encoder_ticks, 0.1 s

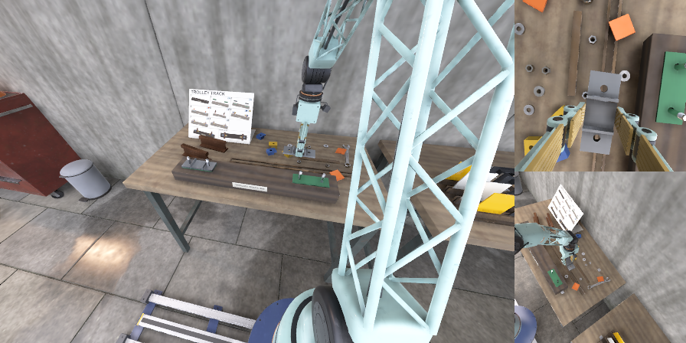R joints 22 23 112 0 43 -79, 651 -252 124, 2 -1 -100, -84 55 -3, 57. Torso joints 10. Base. Head -20 42. Camera 59 182 597, 70 -25 -66, -34 -94 0
2299,2315,3324,2047,2537,1152,57,10,0,0,2048,1824,2522

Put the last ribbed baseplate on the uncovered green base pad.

2311,2265,3382,2046,2544,1129,47,11,0,0,2048,1824,2522
